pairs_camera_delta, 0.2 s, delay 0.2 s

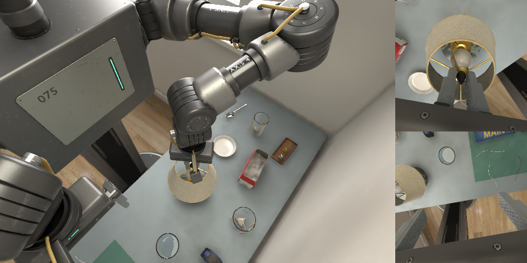R -174 169 364, -1 51 86, -63 67 -40, 110. L -17 99 643, -2 51 86, -100 -9 4, 16. Base. Camera 840, 1 -51 -86

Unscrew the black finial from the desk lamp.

R: position x=+0 y=+0 z=+0 | L: position x=+0 y=-1 z=-1 rotation rx=-0.1 ry=+3.7 rz=+6.2 grip=+12 | base forward=+0 left=+0 turn_left=+0.0
